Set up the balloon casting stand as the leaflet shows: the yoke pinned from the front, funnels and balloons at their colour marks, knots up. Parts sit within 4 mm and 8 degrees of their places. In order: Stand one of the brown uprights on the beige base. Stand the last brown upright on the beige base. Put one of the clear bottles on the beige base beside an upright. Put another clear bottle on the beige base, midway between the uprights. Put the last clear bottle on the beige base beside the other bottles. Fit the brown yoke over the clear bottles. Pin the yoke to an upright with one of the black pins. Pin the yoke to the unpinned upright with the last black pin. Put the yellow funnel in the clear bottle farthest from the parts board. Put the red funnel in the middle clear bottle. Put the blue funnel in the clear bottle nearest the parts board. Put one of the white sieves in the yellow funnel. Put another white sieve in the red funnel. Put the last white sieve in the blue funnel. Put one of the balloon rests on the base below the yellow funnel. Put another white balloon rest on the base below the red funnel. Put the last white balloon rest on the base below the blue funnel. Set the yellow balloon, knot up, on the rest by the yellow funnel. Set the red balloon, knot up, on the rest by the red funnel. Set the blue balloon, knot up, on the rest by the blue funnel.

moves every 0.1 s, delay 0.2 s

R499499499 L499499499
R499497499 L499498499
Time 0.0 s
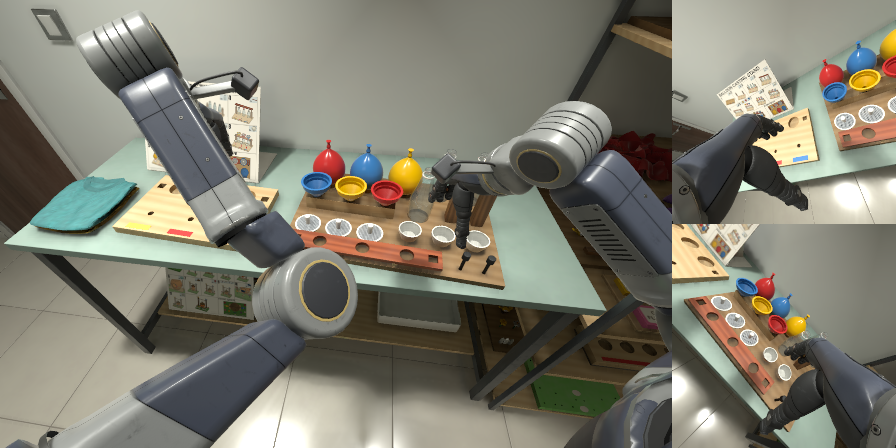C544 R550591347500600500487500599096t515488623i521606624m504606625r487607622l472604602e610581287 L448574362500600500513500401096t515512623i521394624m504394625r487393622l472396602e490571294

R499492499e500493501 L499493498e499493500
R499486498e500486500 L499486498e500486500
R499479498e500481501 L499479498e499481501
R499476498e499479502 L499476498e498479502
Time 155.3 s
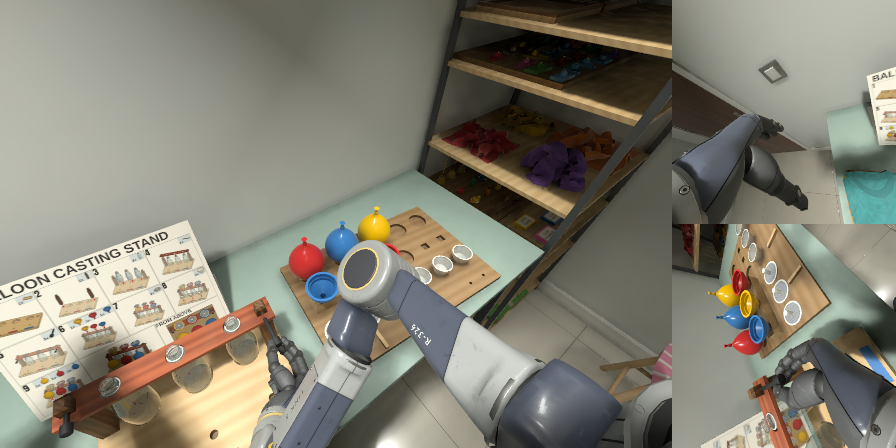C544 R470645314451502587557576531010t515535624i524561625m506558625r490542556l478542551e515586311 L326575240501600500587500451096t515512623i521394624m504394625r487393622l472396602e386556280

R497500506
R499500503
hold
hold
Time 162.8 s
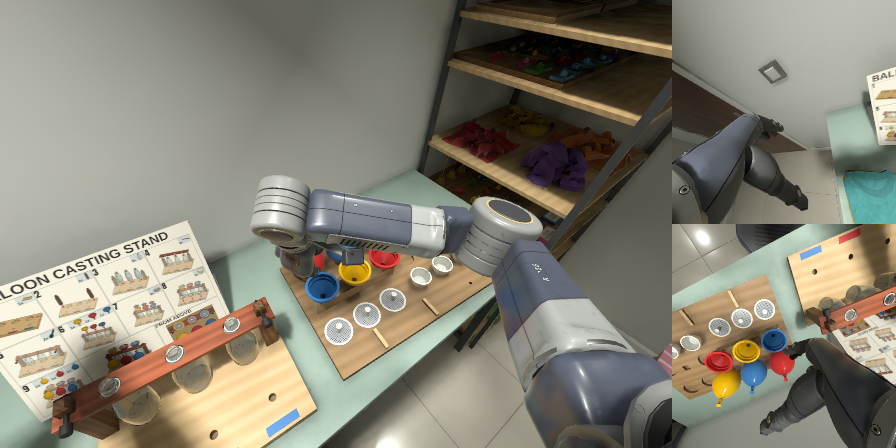C544 R495611351536552578458583464096t515487623i524606624m507606626r490541566l479539559e559577322 L326575240501600500587500451096t515512623i521394624m504394625r487393622l472396602e385556279

R513499516493514511500
R513500517494513511500
R513502517494513512500
R513505517494514512500
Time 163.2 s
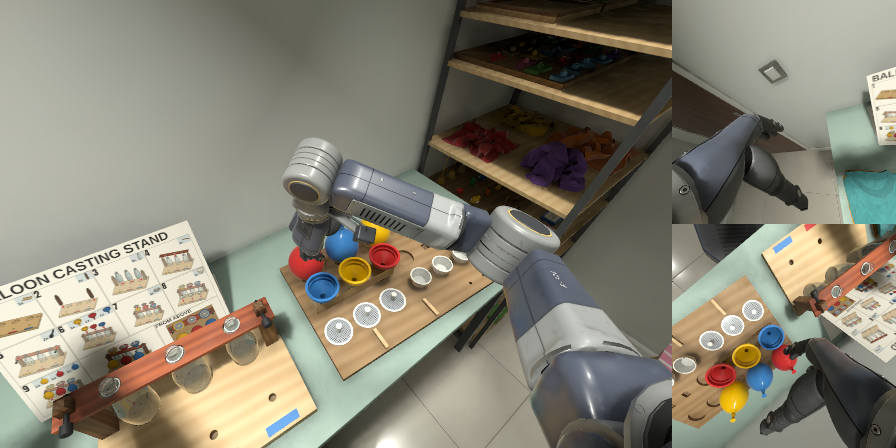C544 R500611358540566564437570467096t515487623i524606624m507606626r490541566l479539559e564581320 L326575240501600500587500451096t515512623i521394624m504394625r487393622l472396602e385556279

R513507516493514511500
R512509514493513511500
R512512513494513512500
R510515511494513512500
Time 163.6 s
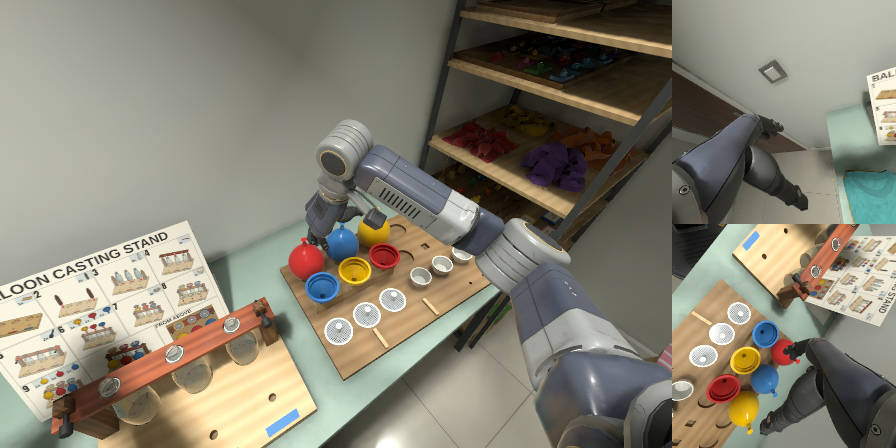C544 R505614364540579547420555476096t515487623i524606624m507606626r490541566l479539559e568586317 L326575240501600500587500451096t515512623i521394624m504394625r487393622l472396602e385556279

R510517510494514512500
R509519508494514511500
R508520506494513511500
R507521504494513512500
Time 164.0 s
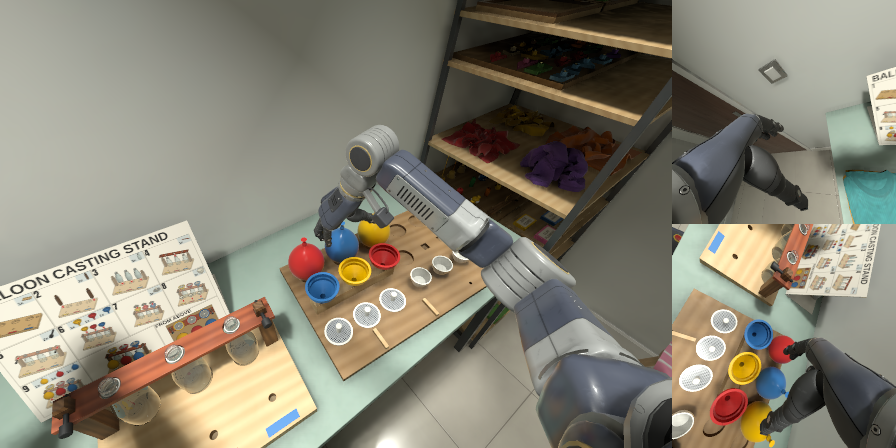C544 R509622369533589531408537490096t515487623i524606624m507606626r490541566l479539559e571593313 L326575240501600500587500451096t515512623i521394624m504394625r487393622l472396602e385556279

R507522503493514512500
R506524502493514512500
R506525502494513511500
R506526501494513511500
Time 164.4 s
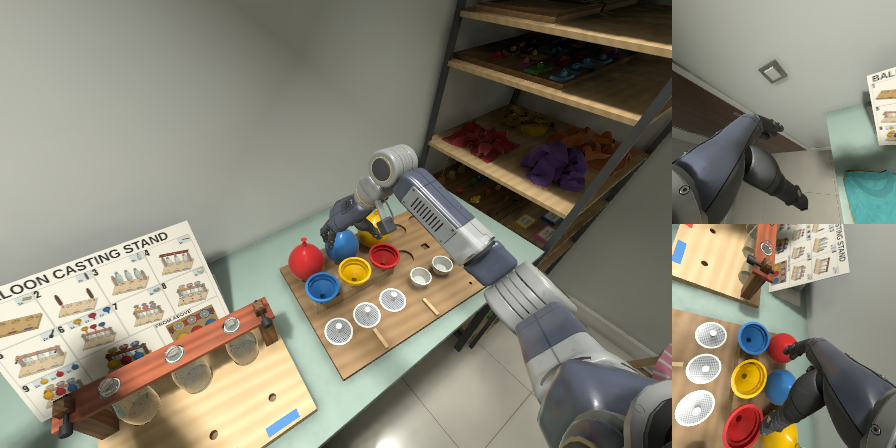C544 R511633370521596516402520507096t515487623i524606624m507606626r490541566l479539559e573601308 L326575240501600500587500451096t515512623i521394624m504394625r487393622l472396602e385556279

R506526500494513511500
R505524500495511510500
R504521500496509508500
R503516499497507506500
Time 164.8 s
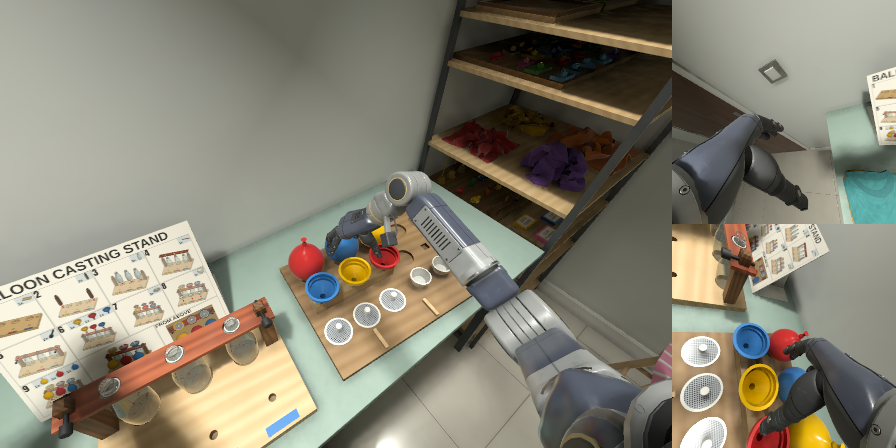C544 R512644370507600504403506524096t515487623i524606624m507606626r490541566l479539559e573610301 L326575240501600500587500451096t515512623i521394624m504394625r487393622l472396602e385556279

R503512499498505504500
R502509499499503502500
R501507499
R501505499500500501500
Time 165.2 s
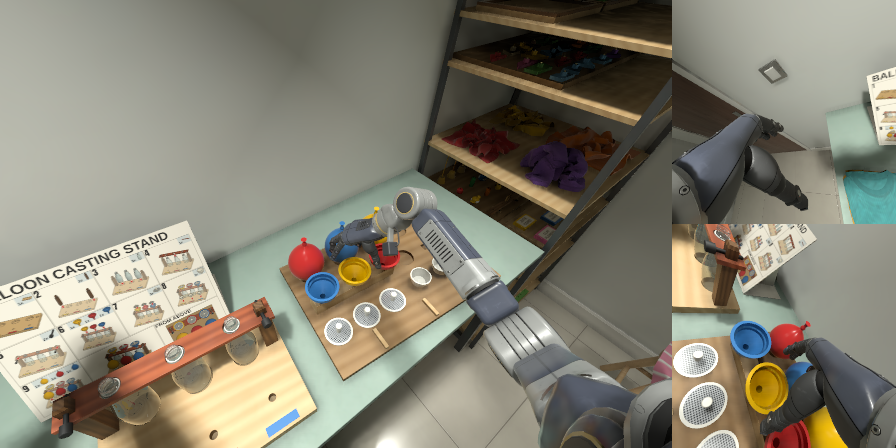C544 R512651370501600500405500532096t515487623i524606624m507606626r490541566l479539559e573613298 L326575240501600500587500451096t515512623i521394624m504394625r487393622l472396602e385556279

R501504499
hold
hold
hold
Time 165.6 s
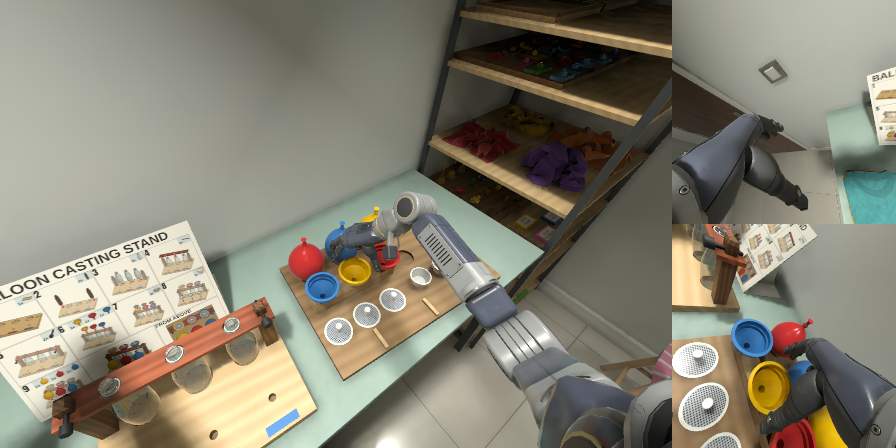C544 R512653370500600500405500532096t515487623i524606624m507606626r490541566l479539559e573614297 L326575240501600500587500451096t515512623i521394624m504394625r487393622l472396602e385556279

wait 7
R501508500
R500516500
R500518499
R501515499
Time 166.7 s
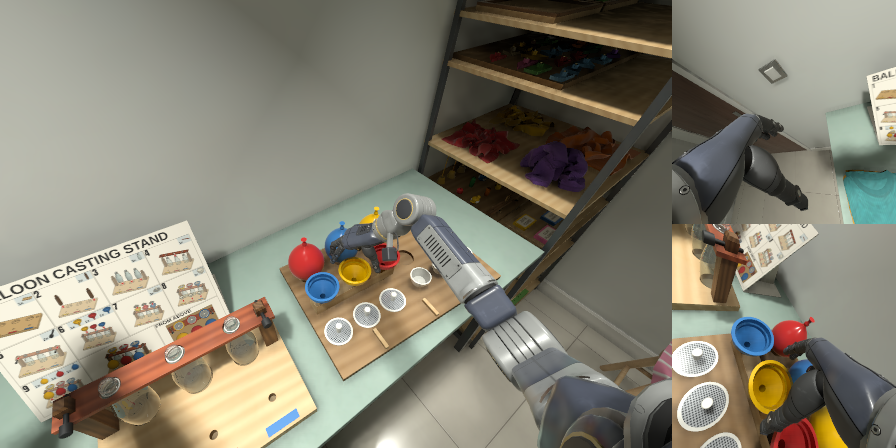C544 R512656370500600500405500532096t515487623i524606624m507606626r490541566l479539559e572615297 L326575240501600500587500451096t515512623i521394624m504394625r487393622l472396602e385556279

R501509499
hold
hold
hold
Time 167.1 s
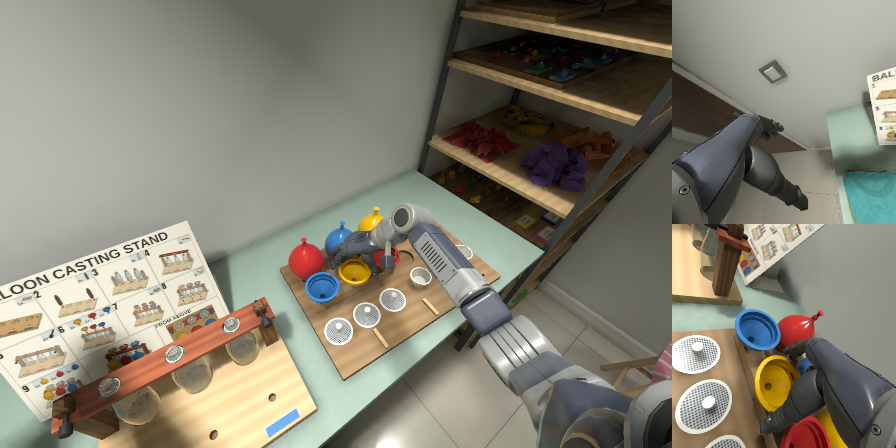C544 R512660370500600500405500532096t515487623i524606624m507606626r490541566l479539559e571616296 L326575240501600500587500451096t515512623i521394624m504394625r487393622l472396602e385556279

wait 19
Rt500510502i500492502m500496500
Rm500495500
Rt500509501i500493501
Rt500505500i500496500m500496500
Rt500504500m500496500
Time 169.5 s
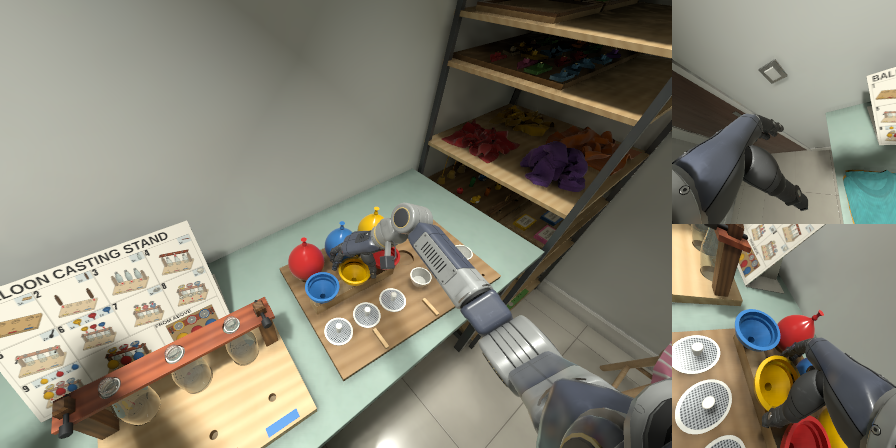C544 R512660370500600500405500532088t515497625i524598626m506602626r490541566l479539559e571616296 L326575240501600500587500451096t515512623i521394624m504394625r487393622l472396602e385556279

Rt501500500i500497500m500496500
Rt500499500i500502500m500495500
Rm500495500
Rm500495500
Rt500502500m500500499
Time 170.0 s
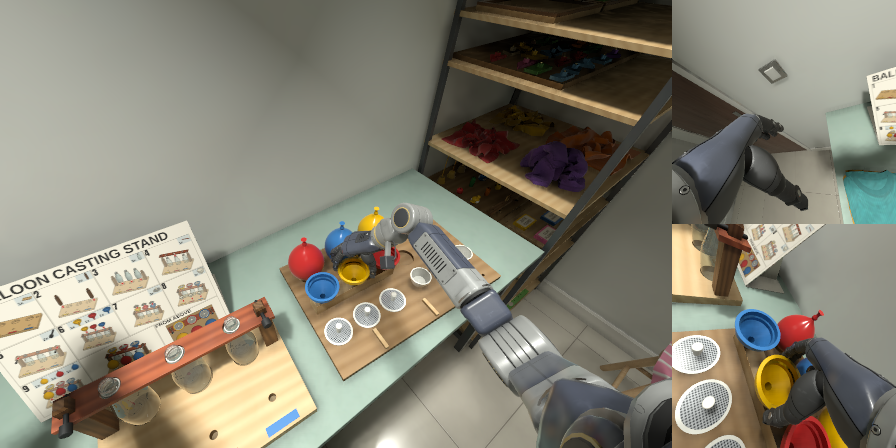C544 R512660370500600500405500532084t515497624i524597626m506596625r490541566l479539559e571616296 L326575240501600500587500451096t515512623i521394624m504394625r487393622l472396602e385556279

Rt500508501i500498500m500498500r500500499
Rt500514501i499495501m500496500r500500497l500500498
R501498499t500516501i499493501m500492500l501500497
R501490499t500514501r500500497
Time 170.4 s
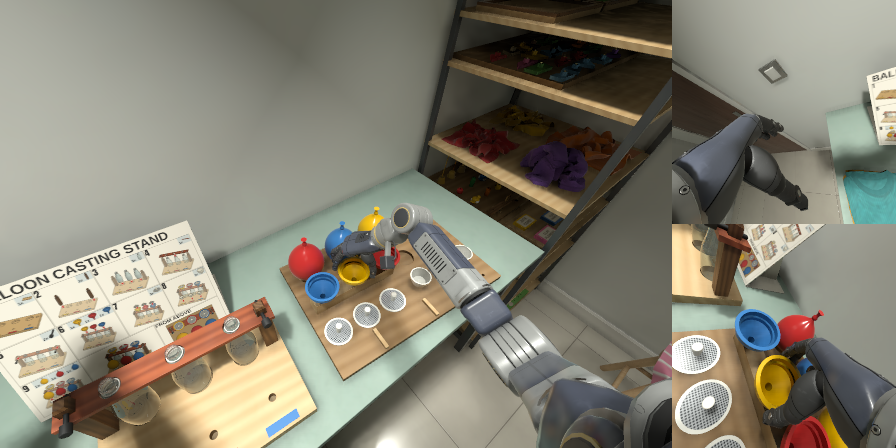C544 R512660370500600500405500532082t515499624i524597626m506595625r490541565l479539559e571616296 L326575240501600500587500451096t515512623i521394624m504394625r487393622l472396602e385556279

R501481500t500514501i500494501m500490500r500500497l501501497
R501475499e506491507
R500471498r500500497l500500498
R495466494499499500500t500515501l500500498
